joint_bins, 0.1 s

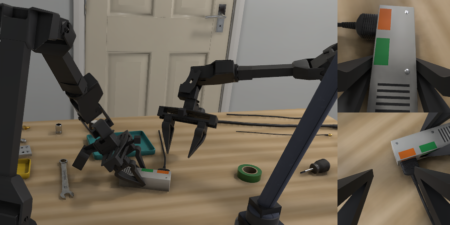R joints 55 45 57 38 79 88, 282 53 72, -47 38 -80, 66 75 -3, 52. L joints 37 17 122 55 50 59, 273 152 16, -30 -56 -77, -89 46 1, 41. Camera -527 455 535, 85 -38 -37, -38 -92 8

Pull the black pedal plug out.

128 129 128 129 127 124 201 131 132 121 124 134 127 121
